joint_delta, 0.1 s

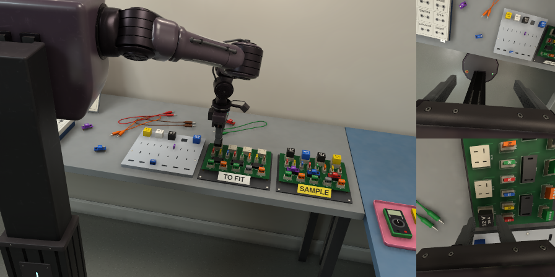R joints 53 63 -78 74 -65 -10 15, 456 -441 49, 0 0 -100, -99 13 0, 39. L joints 153 4 -112 119 -41 47 -147, 304 -53 415, 0 0 -100, 0 -100 0, 110. Torso joints 875. Base. Camera -820 -421 824, 85 1 -52, 5 -100 6

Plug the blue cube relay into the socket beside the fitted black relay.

R516491509523470486531500 L500501499501500500499500 B500500500
